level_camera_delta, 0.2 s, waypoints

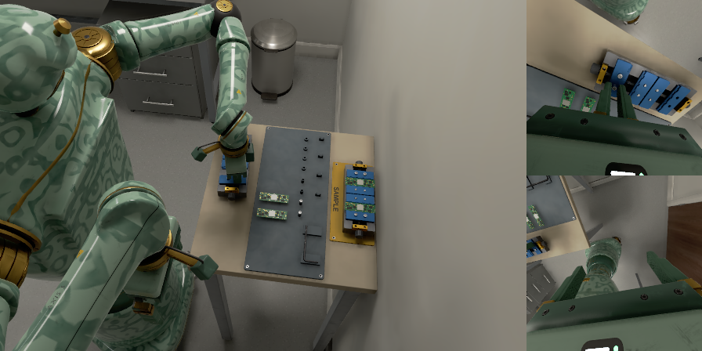R -148 649 228, 0 100 0, -13 0 -99, 110. L -58 899 592, 1 100 1, -11 -1 99, 12. Base. Camera 1804, 1 83 55, 100 -1 0

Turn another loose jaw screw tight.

R500500500 L499499500499444500500 B500500500
